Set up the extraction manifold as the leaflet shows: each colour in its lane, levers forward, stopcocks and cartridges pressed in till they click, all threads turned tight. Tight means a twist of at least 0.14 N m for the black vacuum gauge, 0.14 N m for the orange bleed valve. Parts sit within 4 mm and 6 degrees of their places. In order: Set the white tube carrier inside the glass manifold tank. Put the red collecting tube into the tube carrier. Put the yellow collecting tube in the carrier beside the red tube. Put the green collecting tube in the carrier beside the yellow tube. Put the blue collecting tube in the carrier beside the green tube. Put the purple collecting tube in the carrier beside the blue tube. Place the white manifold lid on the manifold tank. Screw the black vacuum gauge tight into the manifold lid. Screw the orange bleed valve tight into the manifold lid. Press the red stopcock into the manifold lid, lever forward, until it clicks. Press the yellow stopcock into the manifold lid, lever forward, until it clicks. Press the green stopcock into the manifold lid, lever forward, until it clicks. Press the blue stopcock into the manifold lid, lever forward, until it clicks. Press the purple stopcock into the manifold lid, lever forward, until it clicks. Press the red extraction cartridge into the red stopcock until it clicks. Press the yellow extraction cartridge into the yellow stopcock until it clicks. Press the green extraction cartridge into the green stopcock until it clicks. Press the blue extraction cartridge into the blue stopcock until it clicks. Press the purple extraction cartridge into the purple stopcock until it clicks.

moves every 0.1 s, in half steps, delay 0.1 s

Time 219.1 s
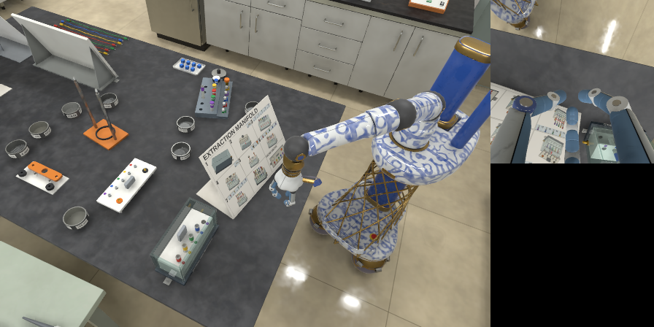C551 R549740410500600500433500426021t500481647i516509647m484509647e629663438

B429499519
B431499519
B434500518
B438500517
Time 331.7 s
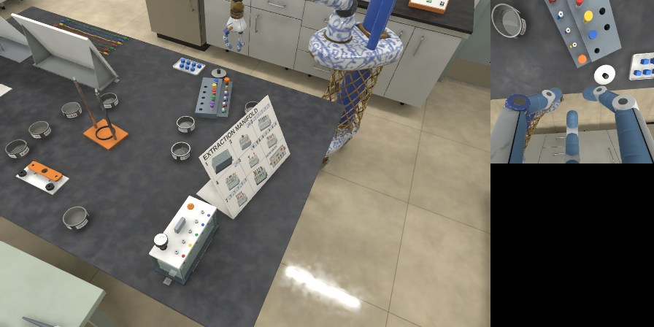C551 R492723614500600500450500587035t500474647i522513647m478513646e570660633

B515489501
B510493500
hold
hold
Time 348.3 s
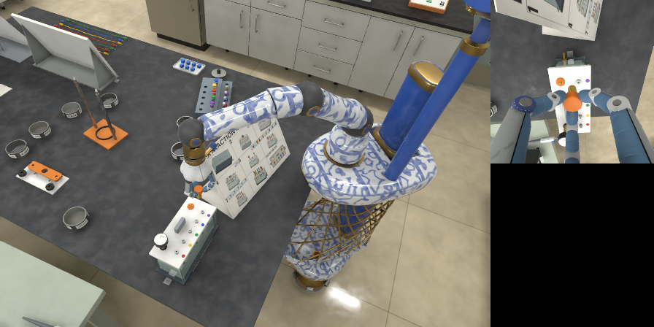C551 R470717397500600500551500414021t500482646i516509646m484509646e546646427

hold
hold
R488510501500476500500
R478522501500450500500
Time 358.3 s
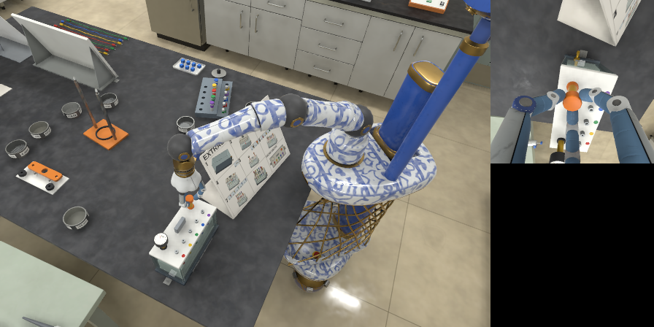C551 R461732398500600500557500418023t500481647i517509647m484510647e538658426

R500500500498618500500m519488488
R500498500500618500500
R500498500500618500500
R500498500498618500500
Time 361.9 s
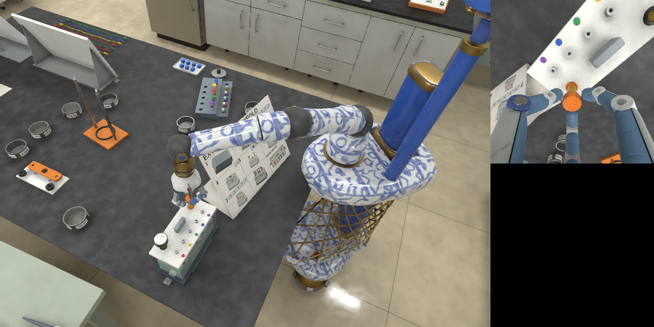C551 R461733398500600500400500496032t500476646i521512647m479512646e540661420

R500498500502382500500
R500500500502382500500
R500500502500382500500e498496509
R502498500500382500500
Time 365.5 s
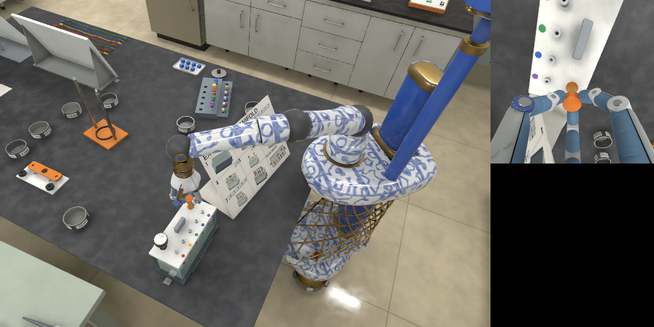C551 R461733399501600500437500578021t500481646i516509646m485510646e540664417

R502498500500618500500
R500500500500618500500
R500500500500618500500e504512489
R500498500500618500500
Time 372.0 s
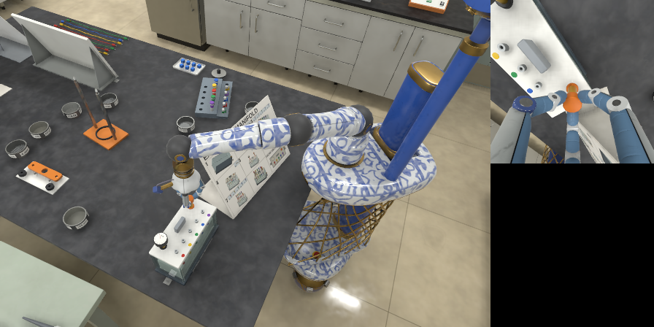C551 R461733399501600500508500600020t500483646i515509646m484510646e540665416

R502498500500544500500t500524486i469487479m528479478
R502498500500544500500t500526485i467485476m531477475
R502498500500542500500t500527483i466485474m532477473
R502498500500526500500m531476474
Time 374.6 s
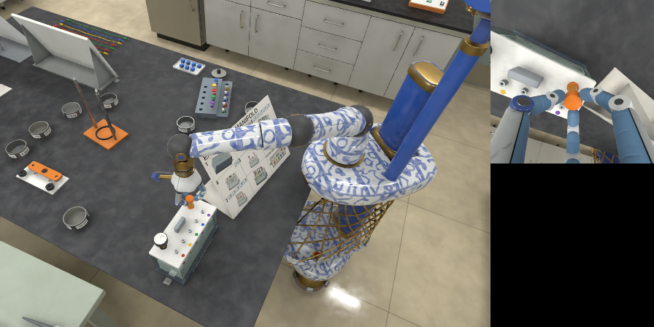C551 R461731398500600500548500587027t500479646i519510646m482512645e541664415

R505428522t500503499i494498498m504496499
R507420542t500514493i481490490m517489490
R508416560t500501501i500500501m501499501
R510422569500502500500t500505499i494497498m506496498
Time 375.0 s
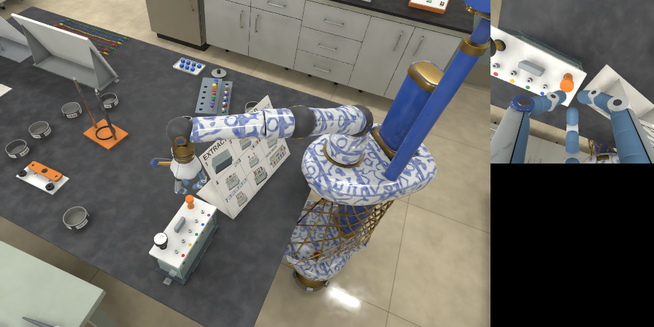C551 R462715404500600500548501587006t500487642i508505641m491506641e543656420

R513440581t500494504i508505505m492504505
R515460593502502498500
R515478601t500495502e517466521
R516490605502502500500i503502501e514470519
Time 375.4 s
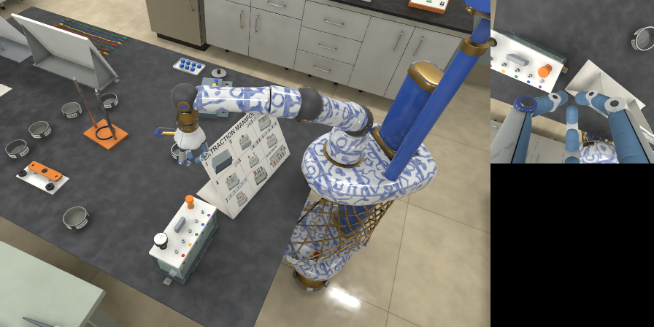C551 R465704423500600499550501587019t500482646i514508646m485509646e547646426

R515498603
R516500605502502500500
R516500605
R516500605
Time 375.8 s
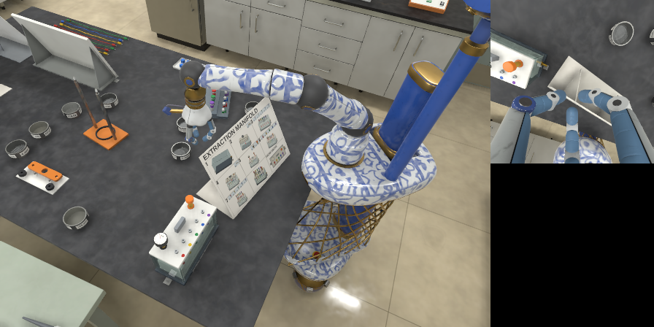C551 R468703446500600500551500586022t500481647i516510646m484509646e549641432

R516504605500502500500
R515508603
R515516603502502500500
R513524601e482504530
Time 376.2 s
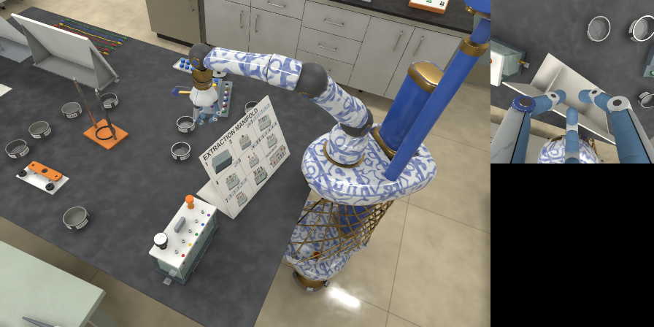C551 R471704468499600499552501586022t500481647i516510646m483509646e548638440

R512534598
R514540595500502500500
R514542595
R514544595502502500500
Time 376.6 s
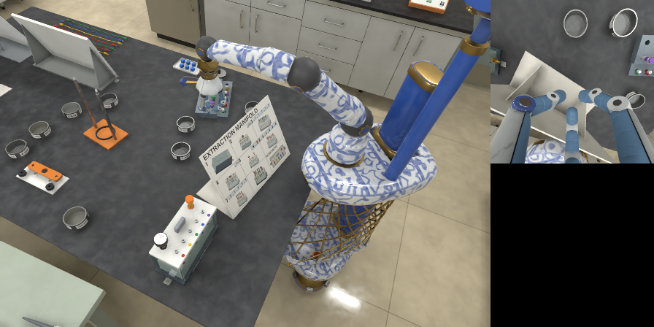C551 R474712489500600499553501585022t500481647i516510646m483509646e543640448

R514546595
R514544595
R514542595500502502500
R513542593
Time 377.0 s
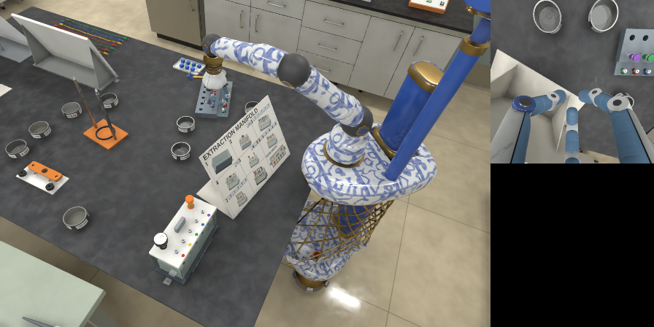C551 R477722510500600500553500585022t500481647i516510646m483509646e538645459

R513544593
R514544595502502500500
R514544595e480542561
R514544595500502502500e483546563
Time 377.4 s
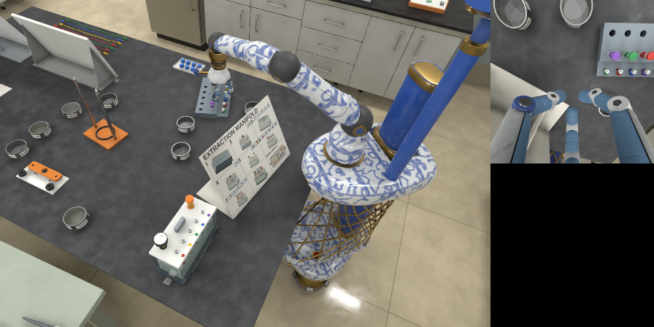C551 R480731530501600500555500584022t500481647i516510646m483509646e533653473

R514544595500502502500
R514544595
R511546594502502502500
R512552587
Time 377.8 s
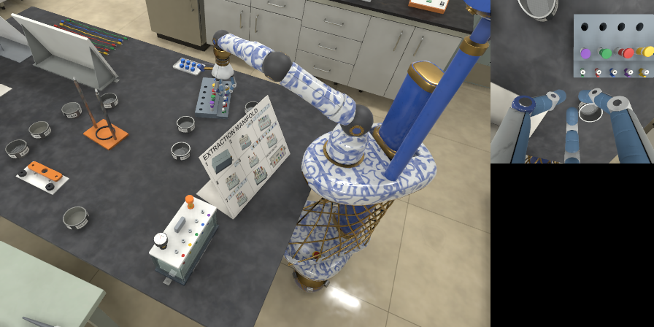C551 R483741551500600499555500583022t500481647i516510646m483509646e531664489

R510570567
R506582546
R501574522
R499556506
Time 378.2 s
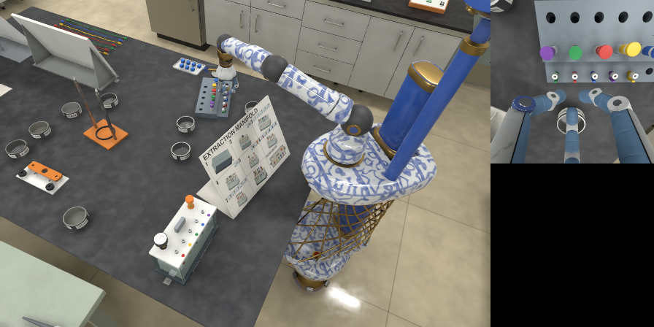C551 R485757564500600500556500583022t500481647i516510646m483509646e531677500

R500530498
hold
R500500500
hold
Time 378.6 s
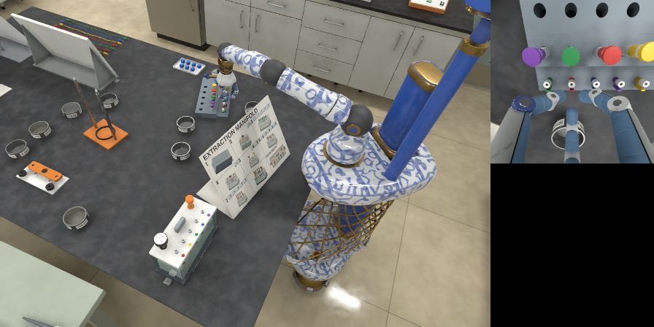C551 R485762564500600500556500583022t500481647i516510646m483509646e531678500

hold
hold
R500516498
R499534496
R501540496
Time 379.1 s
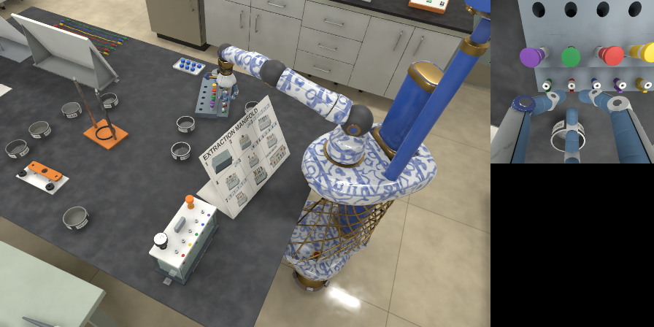C551 R485766564500600500556500583022t500481647i516510646m483509646e531680500

R502534498
R500526500
R500520500
R500510500
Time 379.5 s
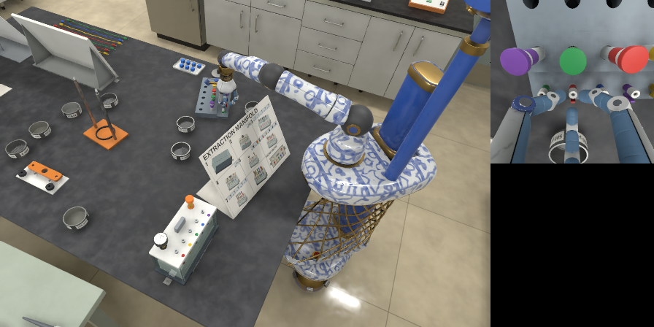C551 R485772564500600500556500583022t500481647i516510646m483509646e530683500

R500502500
hold
Rt500505500i496498500m504498500
hold
Rt500505500i496498500m504498500
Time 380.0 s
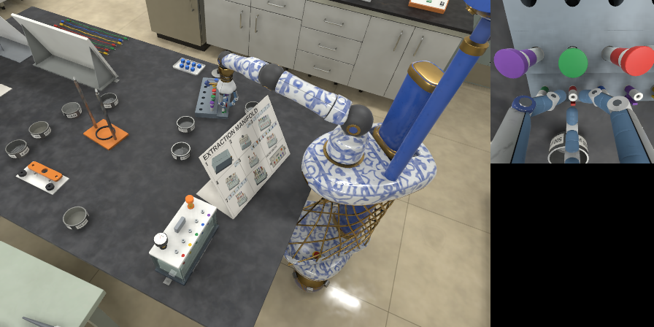C551 R485773564500600500556500583018t500484647i515509646m485509647e530683500

Rt500505500i496497500m504498500
Rt500505500i496497500m504498500
Rt500500499i500499500m504497500
Rt500499499i501500499m504497500
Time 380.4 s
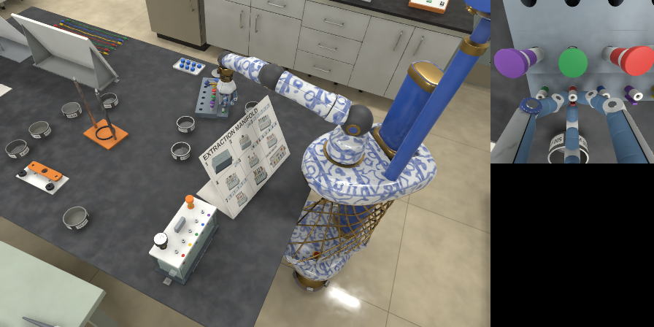C551 R485773564500600500556500583009t500488647i512508647m490506647e530683500

Rm505497500
Rm505498500
Rt500501499i497498499m503499498
Rt500505498i493495497m506497496
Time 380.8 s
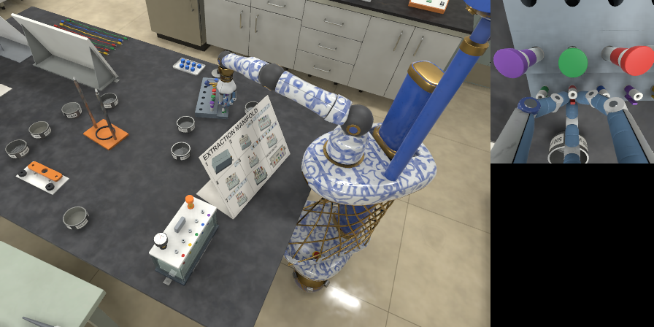C551 R485773564500600500556500583007t500487646i513508646m494503647e530683500

Rt500501501i499499501m501499500
Rt500499501i501500501m499500501
Rt500502499i496498498m504498498
Rt500507496i490494494m509495494
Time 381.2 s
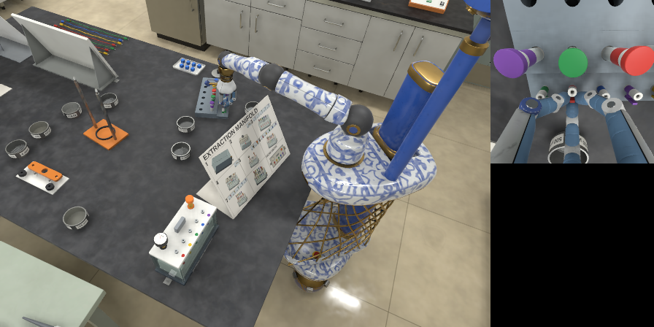C551 R485773564500600500556500583004t500488647i511506647m496503646e530683500

Rt500508495i489494493m510494492
Rt500507496i491494494m508495494
Rt500506498i493495496m506496497
Rt500505498i495496497m504498498
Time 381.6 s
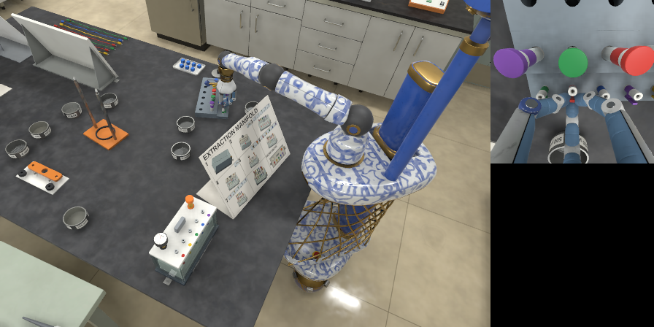C551 R485773564500600500556500583000t500489645i508506645m498501644e530683500

hold
Ri495495497
R500492500m505497497
R500482500
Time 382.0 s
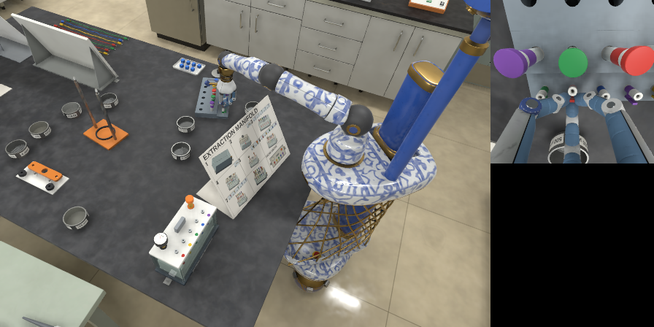C551 R485773564500600500556500583000t500489646i509506645m498501645e530683500

R500466500
R500448500
R500428498
R502410500e506462491
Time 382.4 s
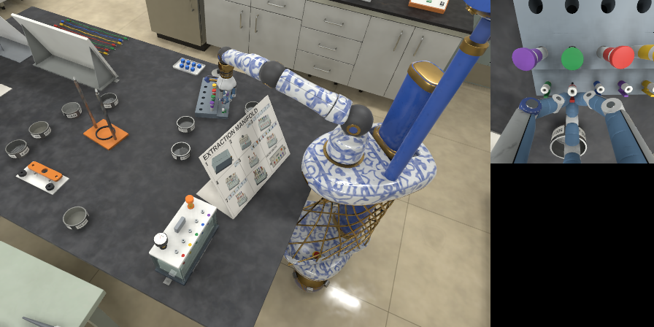C551 R485764564499600500556500583000t500489646i509506645m498501645e531677499

R499400494500506498500
R492398481500512498500t500506497i493494496m506497497
R480406463500524500500t500507497i492493495m507496496
R468422443498538500500t500508496i490493494m508495495
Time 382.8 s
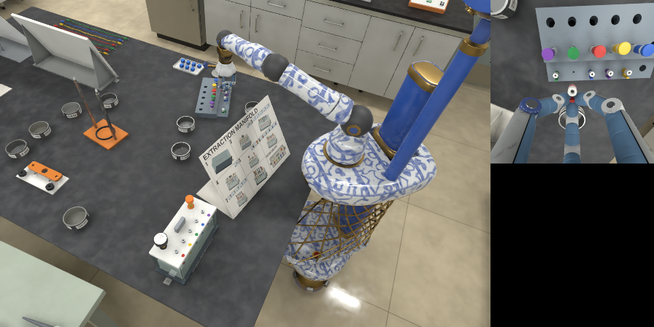C551 R484742561500600501561500579000t500489646i509505645m498501645e532667495

R459434429498546500500
R456438425500550500500m507496495
R457440423500550500500i491493494
R457442423498550498500
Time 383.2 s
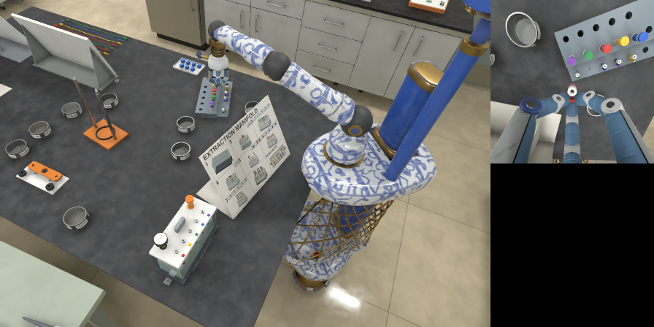C551 R475728546499600501584500554000t500489646i509505645m499501645e531662485

R461448432498544498500
R471460449500534500500
R481476467500522500500
R493490485498510500500t500507497i493493496m505497497
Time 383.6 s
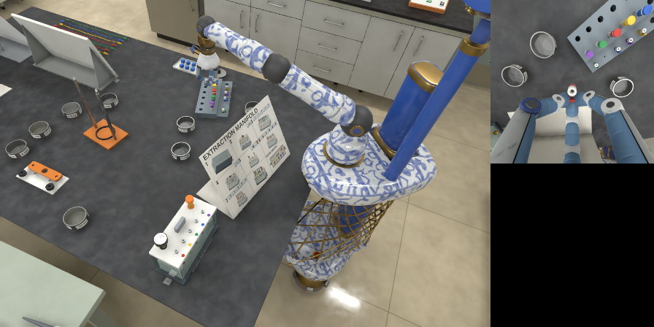C551 R467718533500600501596500527000t500489646i509505645m499501645e530661480

Rt500505497i495494496m503498498
hold
hold
B502502503
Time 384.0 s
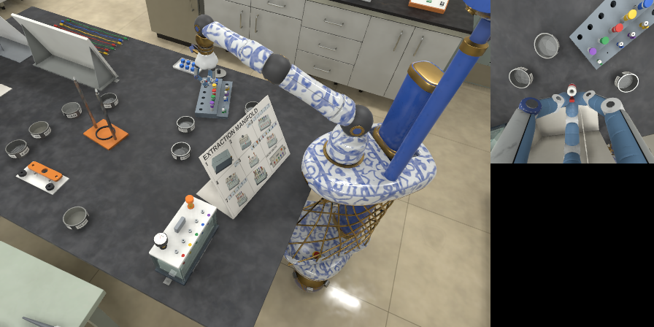C551 R467717532500600500597500525000t500489646i510505645m498501645e530661480

B506508512
B512517525
B518527538
Rt500507497i493494496 B524535550
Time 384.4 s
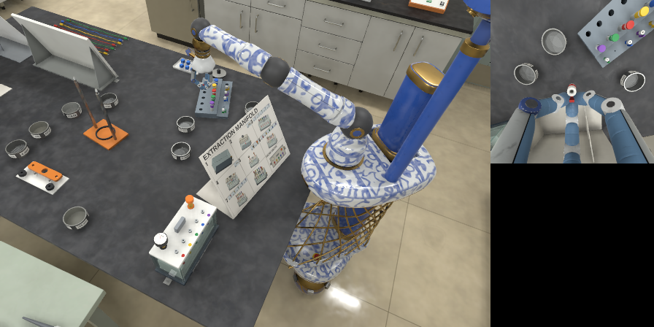C551 R462717518500600500595500530000t500489645i510505645m498501645e527661466

Rm504497497 B528542559
B531548567
Rm505497497 B533552573
B535553576
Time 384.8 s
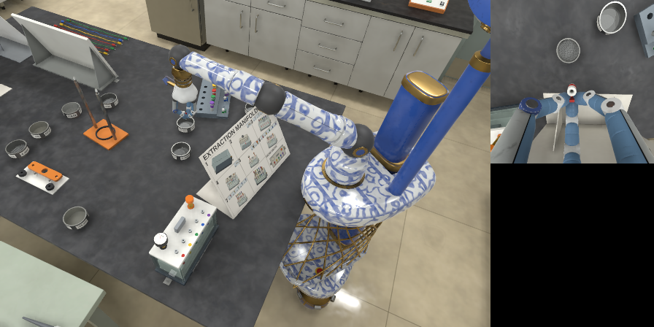C551 R449717467500600500588500547000t500489646i510505645m498501645e523661425

B535554576
B534552573
B532549568
B529544562
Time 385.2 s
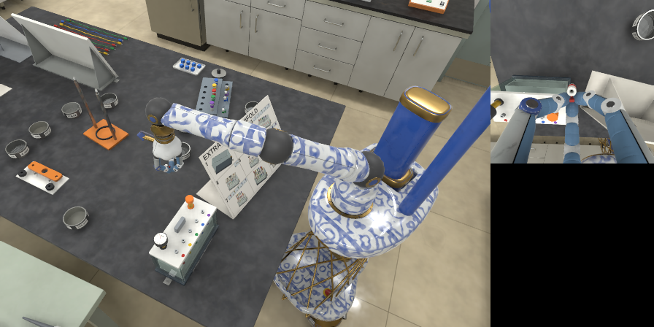C551 R447717403500600500576500565000t500489646i510505646m498501645e527661380

B525537552
Rt501507496i492493495m504497497 B520528541
B514520528
B507510515
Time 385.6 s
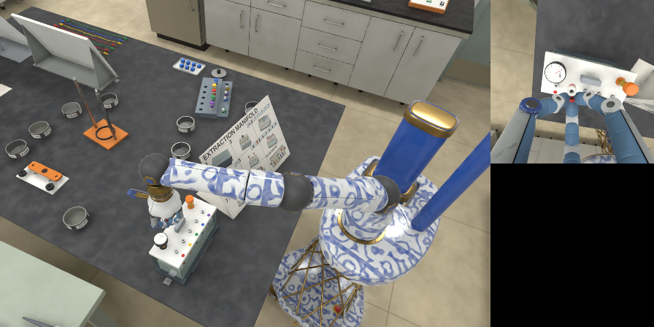C551 R453717362500600500566500575000t500489645i510505645m498501645e535661354

hold
hold
Rt501508496
Rt501508496
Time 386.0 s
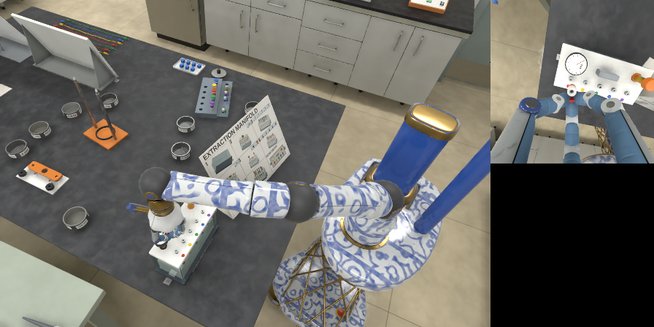C551 R454717358500600500565500576000t500489645i510505645m498500645e535661353

Rt501508496i491493494m505497497
Rt501508496
Rt501508496
Rt501508496
